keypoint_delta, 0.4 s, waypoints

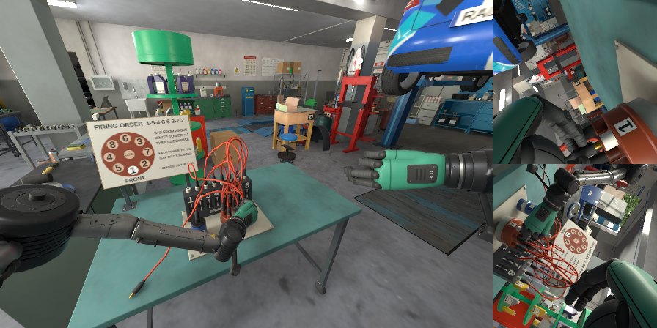R 274 196 357, -16 33 93, -98 5 -18, 24, tips 15 27 124, 23 66 126, 6 67 125, -10 40 66, -21 39 60. L -28 425 483, -40 29 87, -91 -3 -41, 8, tips 15 -35 124, 24 -57 124, 8 -58 125, -10 -43 56, -22 -42 50. Base. Head 0 22. Camera 1381, 0 44 90, 100 0 0

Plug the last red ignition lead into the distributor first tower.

R500500500504500502495500500t500500500r500500499l500500500 L496506501512510503497508496t503470486i498513495m497516491r500500500l500500500 B500500500
